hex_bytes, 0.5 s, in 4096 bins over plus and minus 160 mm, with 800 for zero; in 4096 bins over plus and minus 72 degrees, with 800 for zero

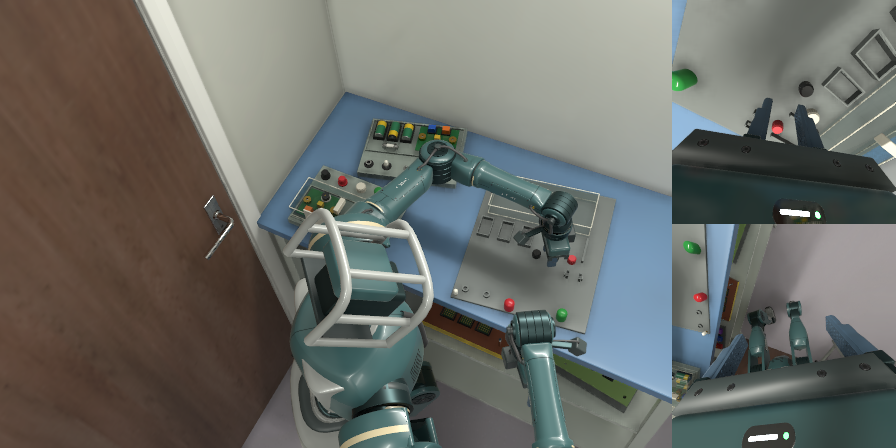R 165 1375 503, 0 100 0, 15 0 -99, 110. L 290 1571 867, 0 100 1, -5 -1 100, 33. Base. Camera 2477, -13 84 53, 99 15 0

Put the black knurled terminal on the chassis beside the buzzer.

8008008008008008000008C390F7E880B80150EB43800800800
